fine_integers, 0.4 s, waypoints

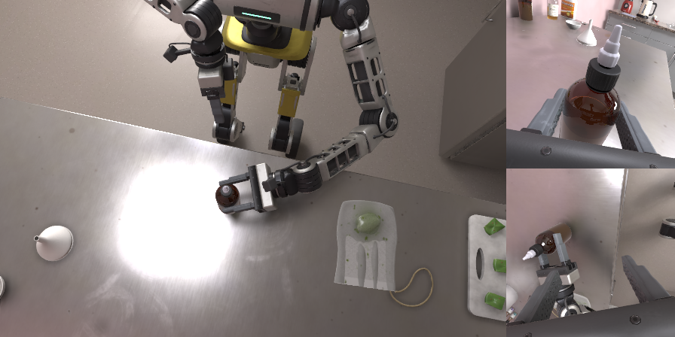R 372 -29 234, 34 18 -93, -90 -22 -37, 78. L 547 21 91, 36 -89 -29, -93 -38 0, 60. Camera 757 134 1015, -31 -7 -95, -22 98 0
37201,-2888,23376,-22019,16945,-2282,7761,54660,2091,9050,17404,-11718,12912,5972

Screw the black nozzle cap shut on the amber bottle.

35386,-3920,23976,-21941,14829,-3000,7761,55248,2218,7850,17585,-11588,13028,4594
